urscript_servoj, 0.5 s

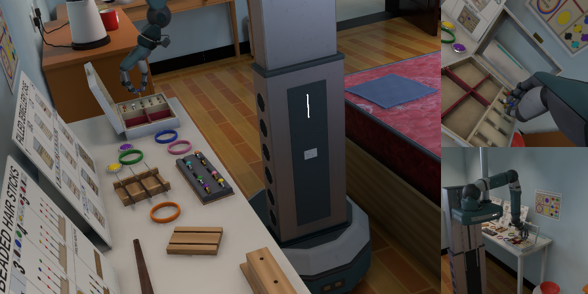R joints -90 69 110 -36 0, 42 488 87, 0 0 -100, 0 100 0, 7, tips 16 36 124, 24 58 126, 6 58 125. Torso joints 881. Base. Camera -1429 603 615, 86 -20 -47, -30 -94 -14
servoj([-1.5784, 1.2102, 1.9116, -0.6238, 0.0046])
rq_move(235)
set_thumb([0.016, 0.036, 0.124])
set_index([0.024, 0.058, 0.126])
set_middle([0.006, 0.058, 0.125])
set_torso([0.881])
set_base([0.000, 0.000, 0.0000])

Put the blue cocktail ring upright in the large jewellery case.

servoj([-1.5820, 1.2457, 1.8871, -0.6345, 0.0072])
rq_move(245)
set_thumb([0.015, 0.037, 0.123])
set_index([0.023, 0.056, 0.125])
set_middle([0.006, 0.056, 0.124])
